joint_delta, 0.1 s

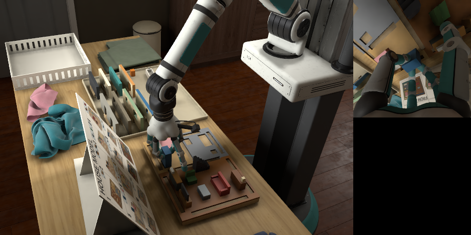R joints -16 44 97 1 43 17, 583 154 79, -7 -1 -100, 100 -3 -7, 20, tips 0 -19 146, 89 -29 145, 11 14 147, -11 14 147, -90 -29 145. Torso joints 683. Base. Camera 920 954 867, -34 -73 -60, -92 40 3

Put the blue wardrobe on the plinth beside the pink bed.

R501504498500498500485t500511495i500500500m502492497r498492498l500500500 B500500500
